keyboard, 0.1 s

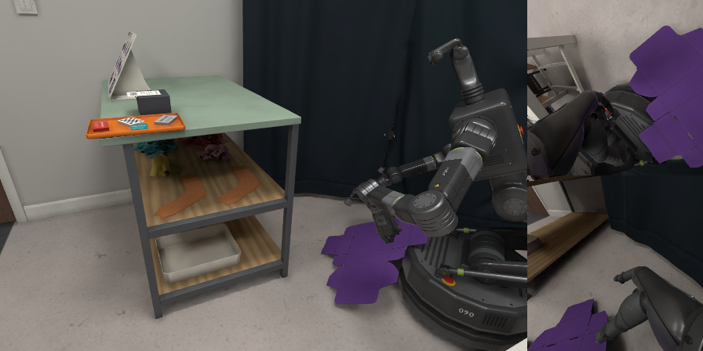R 563 884 1512, -48 75 -45, -56 12 82, 96, tips 15 -12 123, 24 101 126, 6 106 125, -10 40 66, -22 39 60. L 519 721 1007, 71 51 49, 1 -70 72, 39, tips 15 -9 116, 15 -84 117, 6 -43 74, -10 -40 66, -21 -39 60. Base. Camera 1148, 1 44 90, 100 -2 0

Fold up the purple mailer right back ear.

R> d12 f12 s3 k8 e7 l5
